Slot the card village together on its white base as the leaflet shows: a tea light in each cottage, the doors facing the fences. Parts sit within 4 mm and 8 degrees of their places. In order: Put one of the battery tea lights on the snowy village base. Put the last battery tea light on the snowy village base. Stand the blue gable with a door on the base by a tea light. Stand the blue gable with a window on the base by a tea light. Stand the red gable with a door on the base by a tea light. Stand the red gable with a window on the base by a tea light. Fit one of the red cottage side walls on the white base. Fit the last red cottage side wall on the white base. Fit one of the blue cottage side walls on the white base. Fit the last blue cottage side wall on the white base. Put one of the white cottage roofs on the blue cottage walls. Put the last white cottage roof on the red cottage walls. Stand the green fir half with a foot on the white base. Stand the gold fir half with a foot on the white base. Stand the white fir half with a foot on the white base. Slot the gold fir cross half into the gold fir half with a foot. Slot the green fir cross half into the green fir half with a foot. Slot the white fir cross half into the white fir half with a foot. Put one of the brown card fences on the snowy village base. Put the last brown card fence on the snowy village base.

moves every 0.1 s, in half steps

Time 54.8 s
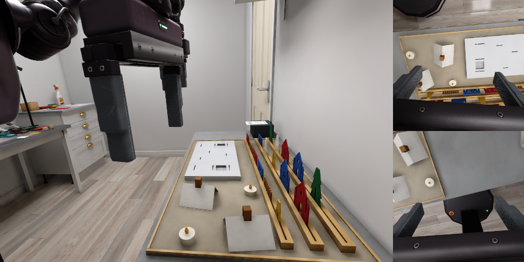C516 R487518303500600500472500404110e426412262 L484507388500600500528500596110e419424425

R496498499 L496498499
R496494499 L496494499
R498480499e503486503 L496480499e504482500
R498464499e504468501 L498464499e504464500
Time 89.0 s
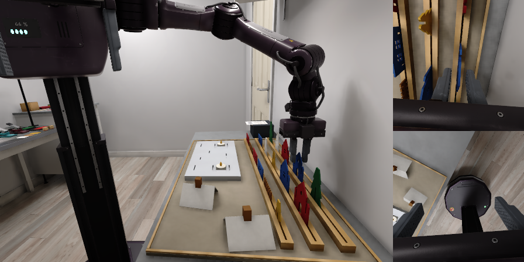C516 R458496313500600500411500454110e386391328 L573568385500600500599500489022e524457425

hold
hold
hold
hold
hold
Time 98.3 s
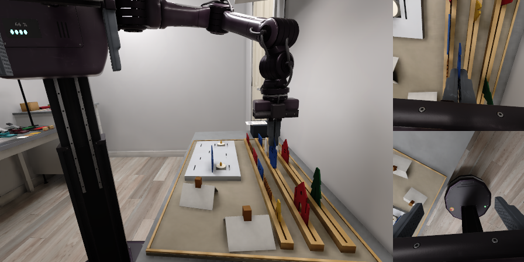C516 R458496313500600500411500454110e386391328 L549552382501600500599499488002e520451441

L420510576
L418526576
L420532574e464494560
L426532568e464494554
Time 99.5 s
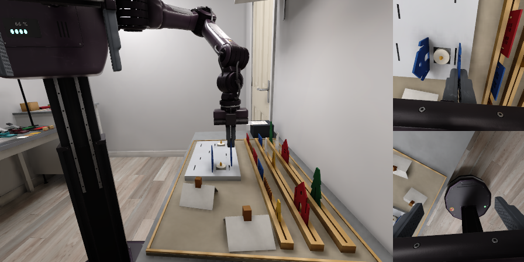C516 R458496313500600500411500454110e386391328 L525561406500600500599500488002e506447463

L490504504500500498500
L490506502
L490506500
L494506500502500500500
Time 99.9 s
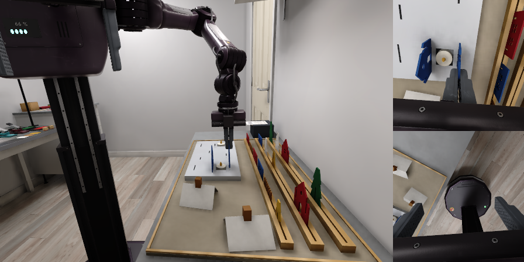C516 R458496313500600500411500454110e386391328 L523563406501600500599499489002e506447463

L496508500
L498508502
L498508502
L498508502
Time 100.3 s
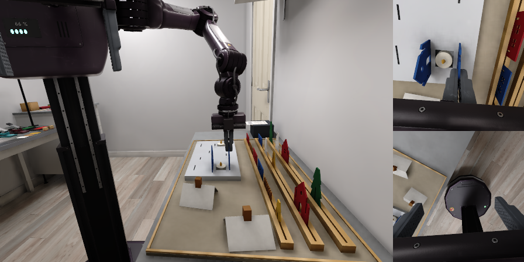C516 R458496313500600500411500454110e386391328 L523565406501600501599500489002e508447461

L498508500
L496508502
L496508502
hold
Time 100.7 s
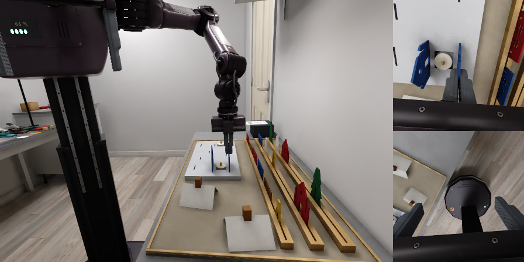C516 R458496313500600500411500454110e386391328 L523567406501600500599499488002e509447460

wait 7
L498498500500500500510
L498498500500500500507
hold
hold
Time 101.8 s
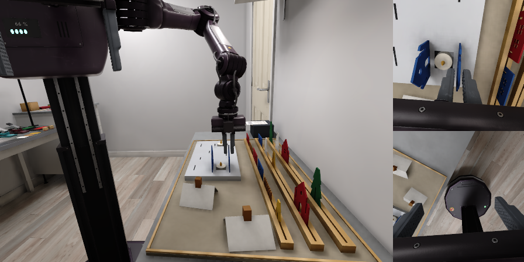C516 R458496313500600500411500454110e386391328 L523567406501600500599499488012e509447460

hold
hold
hold
hold
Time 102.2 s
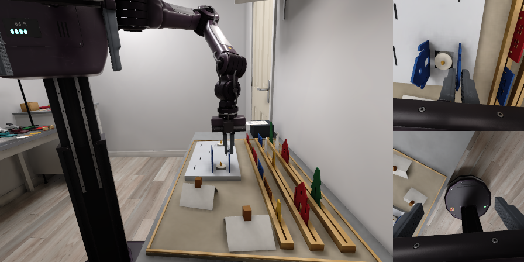C516 R458496313500600500411500454110e386391328 L523567406501600500599499489008e509448460

hold
hold
hold
hold
